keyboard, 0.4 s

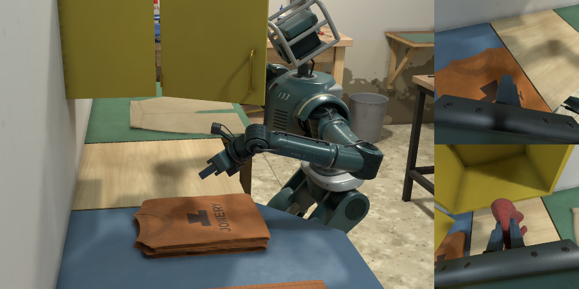R -106 429 1884, -79 60 -10, -14 -3 99, 14. L -29 641 1447, -65 65 40, 52 0 85, 0. Base. Camera 1622, 0 36 93, 100 -1 0

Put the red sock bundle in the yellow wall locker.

R> a20 r64 w18 k1 q1 j1 x6
